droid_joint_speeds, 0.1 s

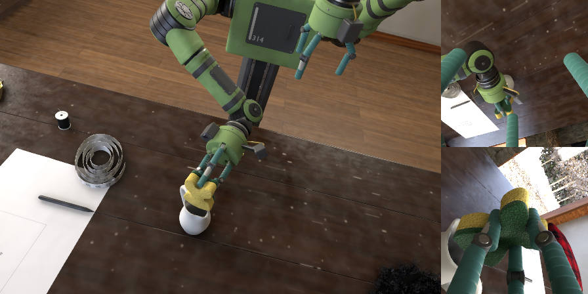R joints 101 12 -123 91 -163 85 30, 684 -87 171, 96 -26 -12, 12 -3 99, 29. L joints 143 15 -118 72 141 -99 48, 454 77 363, 0 0 -100, 0 100 0, 102. Torso joints 618. Camera 1067 -61 730, -67 -1 -74, -19 97 16

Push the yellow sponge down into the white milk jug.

[-0.02, -0.17, -0.33, -0.12, 0.01, -0.04, 0.33, 0.81, -0.02, -0.01, 0.00, 0.00, 0.00, 0.02, 0.00, 0.00, 0.007]
